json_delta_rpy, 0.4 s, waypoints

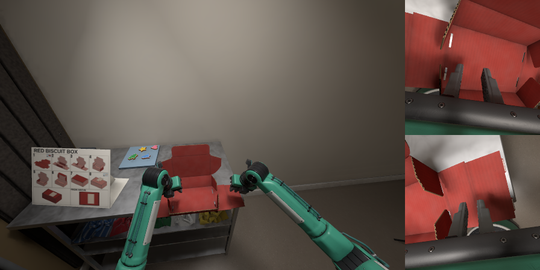R 571 -219 940, 34 24 -91, -11 -95 -29, 16. L 574 72 961, 34 -26 -90, 3 -96 28, 30. Base. Camera 144 -11 1545, 85 -9 -52, -11 -99 0

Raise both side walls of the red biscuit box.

{"right": {"position": {"x": -38.6, "y": -8.2, "z": 6.5}, "rotation": {"roll": 15.3, "pitch": -1.8, "yaw": -8.8}, "grip": 0.15}, "left": {"position": {"x": -37.0, "y": 54.5, "z": 20.6}, "rotation": {"roll": -15.7, "pitch": -1.5, "yaw": 9.5}}}
